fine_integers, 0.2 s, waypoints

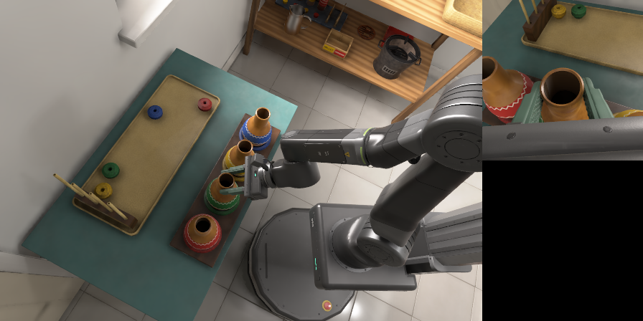R 469 -144 186, 80 -2 -61, -2 -100 0, 46. Base. Camera 524 130 991, -11 -39 -91, -99 -1 13
46923,-14363,18604,28067,-318,13898,4600,0,0,0

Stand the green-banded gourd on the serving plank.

46975,-14430,17655,28071,-334,13904,3635,11,5,-5
